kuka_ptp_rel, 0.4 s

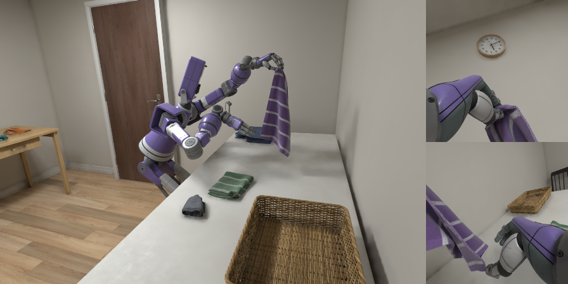R joints 100 40 -50 131 20 -107 133, 583 -135 1013, 72 42 -55, 50 -87 0, 52, tips 15 13 125, 21 80 125, 4 81 125, -13 81 122. L joints 153 6 -71 52 50 -44 41, 724 -73 1340, 76 -29 -59, -55 21 -81, 1, tips 16 -38 124, 21 -53 126, 6 -54 127, -13 -47 122. Torso joints 290. Base. Camera 878 -1534 1393, -34 89 -30, 94 34 -5

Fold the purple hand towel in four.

R: PTP_REL {A1 -1.47, A2 -2.44, A3 -2.20, A4 -5.61, A5 -3.92, A6 4.50, A7 -0.38}
R: GRIP(52.5)
L: GRIP(0.0)
